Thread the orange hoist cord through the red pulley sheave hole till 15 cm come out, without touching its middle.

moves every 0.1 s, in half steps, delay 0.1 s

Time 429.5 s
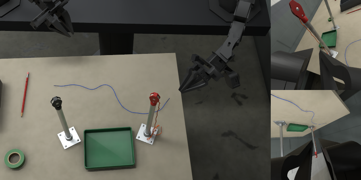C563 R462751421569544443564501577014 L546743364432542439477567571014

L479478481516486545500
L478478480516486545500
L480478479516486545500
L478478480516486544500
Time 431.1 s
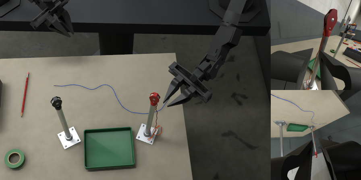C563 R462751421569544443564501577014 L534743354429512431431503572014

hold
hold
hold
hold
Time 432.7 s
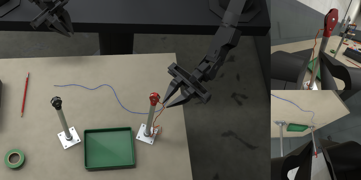C563 R462751421569544443564501577014 L534743353429512431431503572014

hold
hold
hold
hold
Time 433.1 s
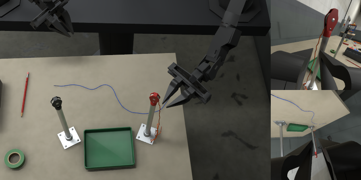C563 R462751421569544443564501577014 L534743353429512431431503572014

hold
hold
hold
hold
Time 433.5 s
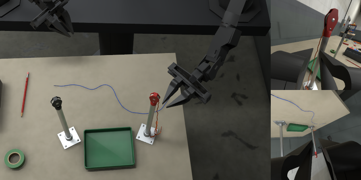C563 R462751421569544443564501577014 L534743353429512431431503572014

hold
hold
hold
hold
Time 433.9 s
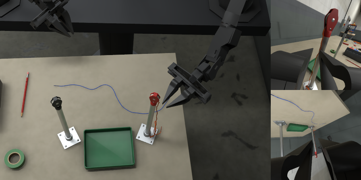C563 R462751421569544443564501577014 L534743353429512431431503572014

hold
hold
hold
hold
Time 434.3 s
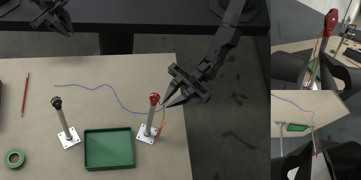C563 R462751421569544443564501577014 L534743353429512431431503572014

hold
hold
hold
hold
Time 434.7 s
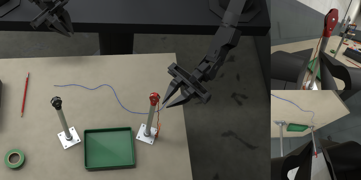C563 R462751421569544443564501577014 L534743353429512431431503572014

hold
hold
hold
hold
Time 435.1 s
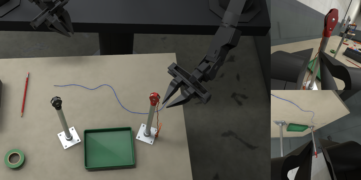C563 R462751421569544443564501577014 L534743353429512431431503572014

hold
L495484498497500499500
L494490501496500497500
L488488499496492500500
